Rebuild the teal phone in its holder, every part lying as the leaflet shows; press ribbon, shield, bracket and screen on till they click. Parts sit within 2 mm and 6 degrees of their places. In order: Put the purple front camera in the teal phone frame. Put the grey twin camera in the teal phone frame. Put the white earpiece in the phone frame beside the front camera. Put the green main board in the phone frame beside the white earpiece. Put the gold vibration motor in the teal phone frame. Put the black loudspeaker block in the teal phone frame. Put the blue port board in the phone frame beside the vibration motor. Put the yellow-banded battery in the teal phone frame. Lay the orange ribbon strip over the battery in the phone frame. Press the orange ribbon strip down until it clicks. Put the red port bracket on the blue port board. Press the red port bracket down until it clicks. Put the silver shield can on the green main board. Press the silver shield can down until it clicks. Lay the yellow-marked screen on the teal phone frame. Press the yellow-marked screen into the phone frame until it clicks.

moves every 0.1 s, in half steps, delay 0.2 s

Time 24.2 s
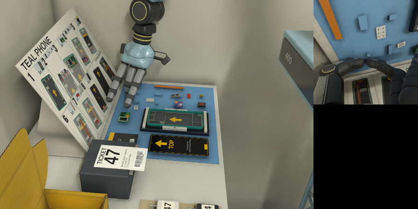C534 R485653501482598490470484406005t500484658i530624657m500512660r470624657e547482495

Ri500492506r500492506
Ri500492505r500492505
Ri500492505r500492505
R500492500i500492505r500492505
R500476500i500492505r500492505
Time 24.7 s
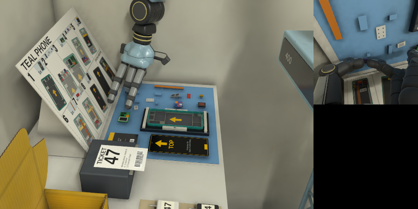C534 R485653501482598490470484406005t500484658i530611668m500512660r470611668e547482495

R507462490500514500500
R522458475500540500500i500495503r500495503
R532468459501562498500
R536484454501574498500
R534494454500580500500
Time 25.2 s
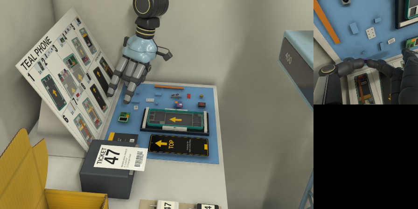C534 R488646497480598493452484414005t500484658i530601673m500512660r470601673e548475490

R534498456500582500500
R532500455502580499500
R525500455502580499500
R523500457501580498500
R522498460501580498500e449490423
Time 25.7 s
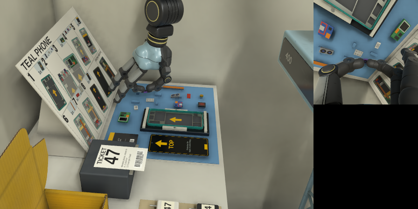C534 R496645485481598508407484468005t500484658i530601674m500512660r470600674e537466472

R517498463501578498500
R512500464501576498500
R509500469502568499500
R507500475502556499500
R506500481501546498500
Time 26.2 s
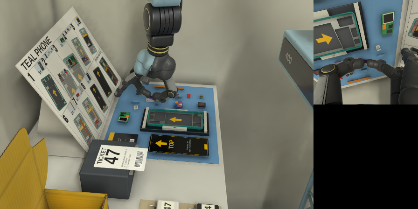C534 R501645476491598519409484539005t500484658i530600674m500512660r470600674e524463453

R504502485501540498500
R501502484501538498500
R501500484500536500500
R500498485500536500500
R501500490502536501500e462526402
